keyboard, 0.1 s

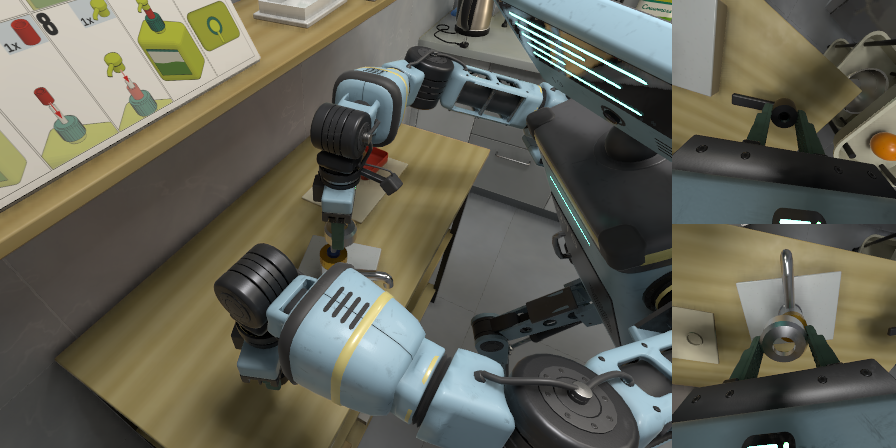R 9 525 503, 0 100 0, -14 0 -99, 58. L -87 568 260, 0 100 0, -14 0 -99, 33. Base. Camera 698, 0 71 70, 100 0 0

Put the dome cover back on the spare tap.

R> a3 s3 x10 L> x33
